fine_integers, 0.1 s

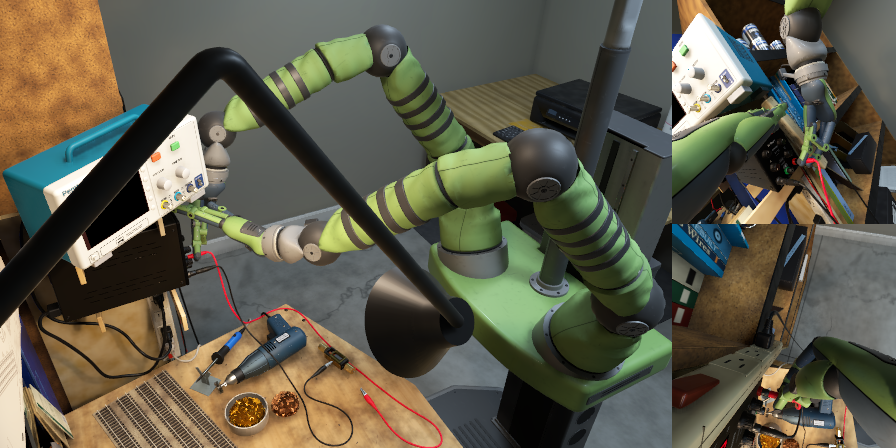R 716 -267 1148, 36 71 -60, -1 -64 -77, 0, tips 14 38 146, 15 56 144, 6 34 71. L 690 -202 1163, 43 -45 -78, -53 57 -63, 36, tips 63 -122 85, 27 -162 112, 3 -183 106. Camera 871 675 1848, -37 -73 -57, -89 45 0
71591,-26675,114755,-22356,2055,-4174,0,1399,3751,14571,1492,5634,14431,621,3390,7095,68964,-20238,116348,-10118,25581,-8982,3619,6297,-12158,8512,2716,-16240,11205,276,-18314,10583

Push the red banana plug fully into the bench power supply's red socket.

72192,-26516,114865,-22318,2003,-4306,0,1758,6772,13981,1912,2490,12789,677,3393,6767,68537,-19909,113910,-10294,26181,-8075,2112,6276,-12167,8510,2718,-16253,11190,688,-14497,14211
